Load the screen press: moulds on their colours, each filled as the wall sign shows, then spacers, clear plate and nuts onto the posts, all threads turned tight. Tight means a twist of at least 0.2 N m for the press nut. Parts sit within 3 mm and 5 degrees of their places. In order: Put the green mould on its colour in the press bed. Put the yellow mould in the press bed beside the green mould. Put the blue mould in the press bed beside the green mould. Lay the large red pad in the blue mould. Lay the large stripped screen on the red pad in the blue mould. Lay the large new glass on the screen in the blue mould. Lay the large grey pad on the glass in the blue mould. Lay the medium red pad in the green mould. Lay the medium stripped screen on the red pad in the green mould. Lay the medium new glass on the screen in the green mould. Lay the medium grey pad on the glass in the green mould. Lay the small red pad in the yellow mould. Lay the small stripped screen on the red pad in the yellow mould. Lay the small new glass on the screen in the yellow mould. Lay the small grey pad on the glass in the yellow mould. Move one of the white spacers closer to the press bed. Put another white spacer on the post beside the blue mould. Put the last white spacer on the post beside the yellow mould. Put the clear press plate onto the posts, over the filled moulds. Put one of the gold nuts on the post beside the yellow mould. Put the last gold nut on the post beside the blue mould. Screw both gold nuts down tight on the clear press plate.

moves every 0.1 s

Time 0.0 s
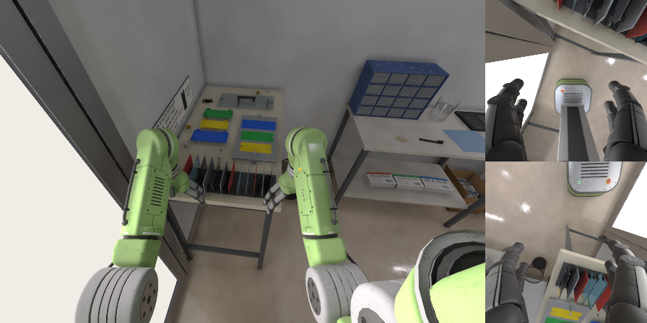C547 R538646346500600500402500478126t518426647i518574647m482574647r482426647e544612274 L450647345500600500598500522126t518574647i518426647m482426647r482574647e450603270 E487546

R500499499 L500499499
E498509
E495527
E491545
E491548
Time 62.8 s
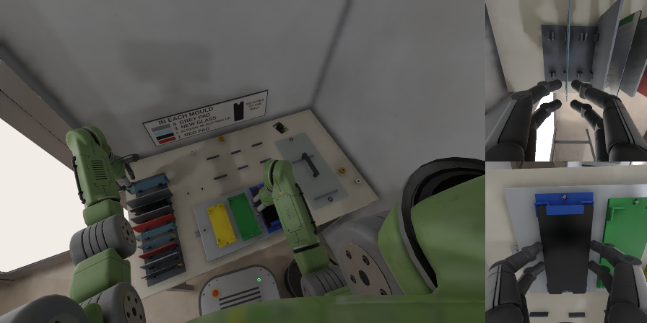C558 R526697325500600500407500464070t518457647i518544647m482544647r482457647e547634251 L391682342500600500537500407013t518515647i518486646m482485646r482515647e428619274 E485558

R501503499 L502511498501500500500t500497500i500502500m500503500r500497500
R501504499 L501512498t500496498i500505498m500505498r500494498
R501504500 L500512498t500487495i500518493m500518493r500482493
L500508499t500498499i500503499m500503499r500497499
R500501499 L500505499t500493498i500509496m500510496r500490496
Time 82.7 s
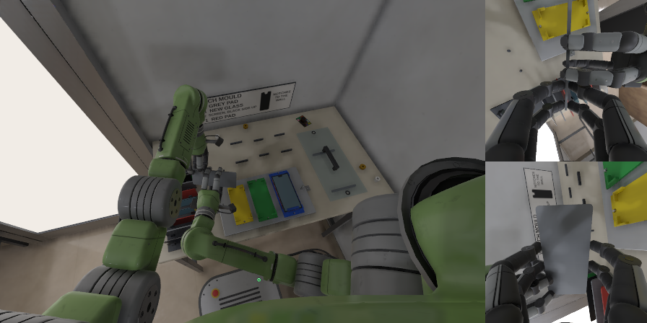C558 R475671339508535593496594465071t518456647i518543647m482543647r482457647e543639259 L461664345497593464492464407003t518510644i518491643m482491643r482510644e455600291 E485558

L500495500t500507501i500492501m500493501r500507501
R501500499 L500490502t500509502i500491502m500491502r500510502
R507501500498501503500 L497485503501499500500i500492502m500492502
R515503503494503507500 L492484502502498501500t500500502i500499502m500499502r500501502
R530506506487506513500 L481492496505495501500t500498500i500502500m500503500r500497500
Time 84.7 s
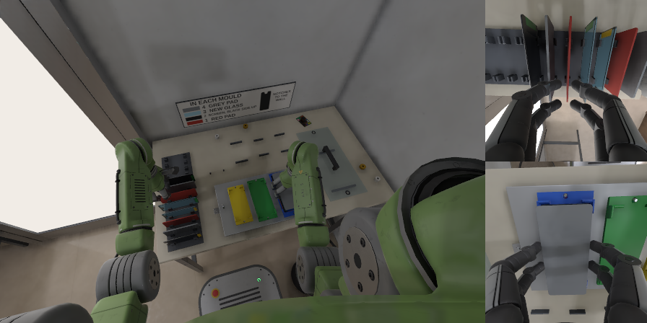C558 R545696341499600500403499475071t518456647i518543647m482543647r482457646e545635263 L426683333500600500526500403013t518515647i518485647m482485647r482514647e444623257 E485558

R500505499
R500501499
hold
L500500499
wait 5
L499499498
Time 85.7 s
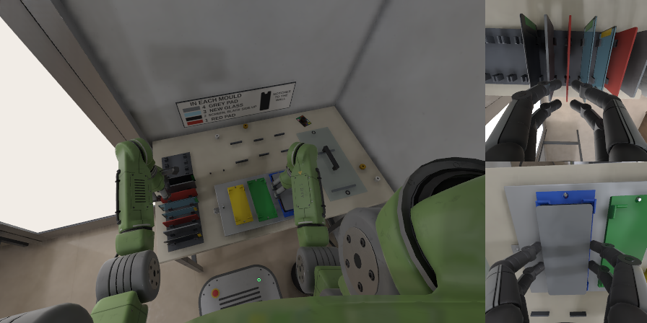C558 R545697341500600500403500475071t518456647i518543647m482543647r482457646e545636264 L426683333500600500526500403013t518515647i518485647m482485647r482514647e444623258 E485558

hold
hold
hold
R499500499 L500502499
R499501498499500500500 L500505498
R499502498 L499508498
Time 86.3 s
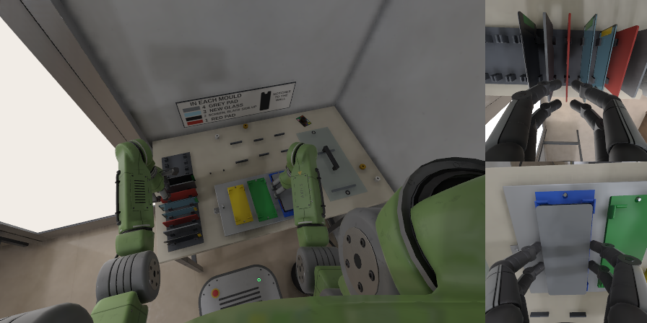C558 R545697341500600500403500475071t518456647i518543647m482543647r482457646e545636264 L426684332500600500526500403013t518515647i518485647m482485647r482514647e444623257 E485558

R499503499 L499511498500501500500t500497500i500503500m500503500r500498500
R499503499 L500512498t500494498i500509497m500509497r500491497
R500502499i500496499m500496499r500503500 L500511498t500498500i500502500m500502500r500498500
R500501499t500501500i500499500m500499500r500501500 L500508499
Rt500499500i500501500m500501500r500499500 L500505499
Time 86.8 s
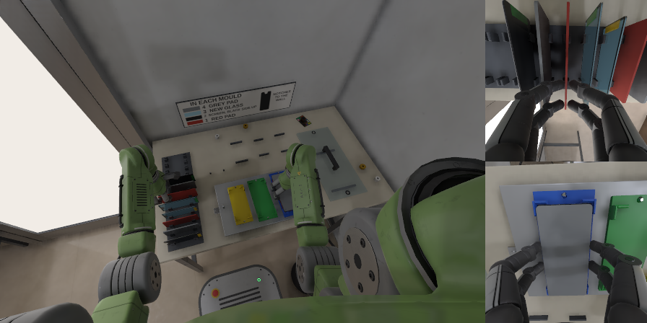C558 R545698341500600499403500475071t518456647i518543647m482543647r482456646e545636264 L425690332500600499525499403006t518512646i518489646m482489646r482511646e444625257 E485558

Rt500498500i500502500m500502500r500499500
Rt500498500i500502500m500502500r500498500
Rt500497500i500503500m500503500r500497500
Rt500497500i500504500m500504500r500496500 Lt500495500i500505500m500505500r500495500
hold
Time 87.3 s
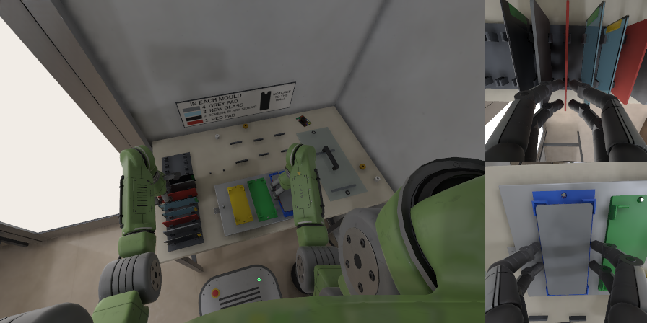C558 R545699341500600499403500475078t518452647i518547647m482547647r482453647e545636264 L425690332500600500525500403006t518511647i518489647m482489647r482511647e444626257 E485558

Lt500495500i500505500m500505500r500494500
Lt500499499i500502499m500502499r500498499
Lt500488494i500518491m500518491r500482491
Lt500477486i500533478m500533478r500467478
Lt500470480i500540469m500540469r500459468
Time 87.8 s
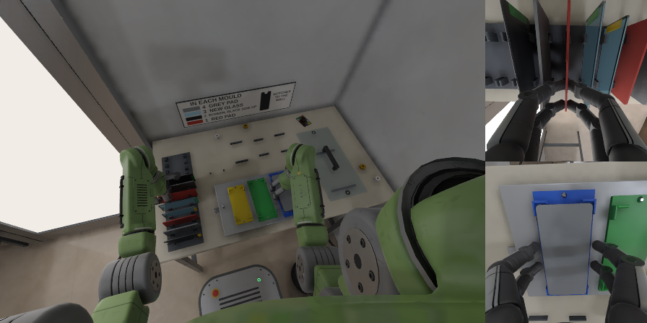C558 R545699341500600499403500475081t518452647i518548647m482549647r482451646e545636264 L426690332500600500525500403000t518507646i518494646m482494646r482507646e444626257 E485558

Lr500460469
Lt500472481
Lr500461470
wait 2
R500496499 L500496499
R498491499501499500500 L500492499
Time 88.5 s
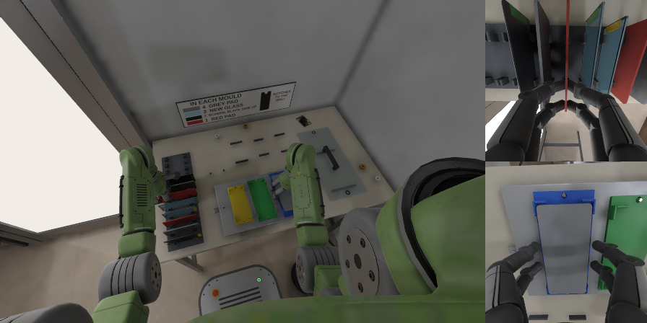C558 R545698341500600499403500475081t518452647i518548647m482549647r482451646e545636264 L426689332500600500525500403000t518506645i518494646m482494645r482506646e444626257 E485558

R492482499506494499500 L500482499
R484475500512488498500t500503500i500497500m500497500r500503500 L500471500
R472472500519480495500t500504500i500496500m500495500r500505500 L501461505499501500500
R462473499524474493500t500504500i500494500m500494500r500506500 L503459514496503500500
R454476498527473490500t500499500i500499500m500499500r500502500 L508466529493506500500
